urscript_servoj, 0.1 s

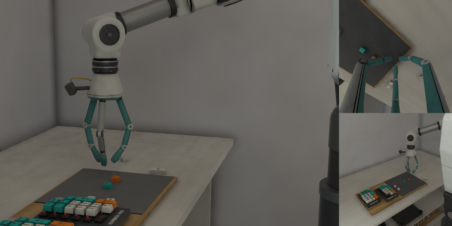R joints 77 54 -97 87 -98 71 -61, 528 -274 46, 1 1 -100, 12 -99 0, 26, tips 0 -19 200, 17 10 200, -16 10 200. Torso joints 395. Base. Camera 138 891 399, 20 -96 -20, -98 -20 1
servoj([1.3459, 0.9376, -1.7007, 1.5234, -1.7106, 1.2324, -1.0684])
rq_move(218)
set_thumb([0.000, -0.019, 0.200])
set_index([0.017, 0.010, 0.200])
set_middle([-0.016, 0.010, 0.200])
set_torso([0.395])
set_base([0.000, 0.000, 0.0000])

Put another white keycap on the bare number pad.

servoj([1.3504, 1.0574, -1.7196, 1.4684, -1.6674, 1.1989, -1.3093])
set_torso([0.396])
set_base([0.000, 0.000, 0.0001])
